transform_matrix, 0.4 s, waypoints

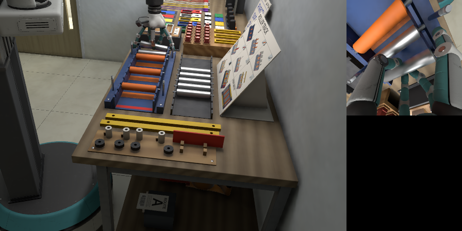R 552 119 861, 1 -8 -100, 37 93 -7, 24, tips 0 -22 146, 89 -29 145, 11 16 145, -10 16 145, -89 -29 145. Base. Camera 221 -1242 1425, 26 78 -56, 96 -27 6
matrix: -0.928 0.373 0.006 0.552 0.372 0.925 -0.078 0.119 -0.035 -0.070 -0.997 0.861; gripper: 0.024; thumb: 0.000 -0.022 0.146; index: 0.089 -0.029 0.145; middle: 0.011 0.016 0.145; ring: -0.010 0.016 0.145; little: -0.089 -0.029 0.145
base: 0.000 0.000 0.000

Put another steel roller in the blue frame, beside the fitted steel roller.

matrix: -0.928 0.372 0.011 0.553 0.370 0.925 -0.082 0.118 -0.041 -0.072 -0.997 0.848; gripper: 0.009; thumb: 0.001 0.000 0.132; index: 0.090 -0.029 0.145; middle: 0.009 -0.002 0.136; ring: -0.011 0.001 0.139
base: 0.001 0.001 0.000
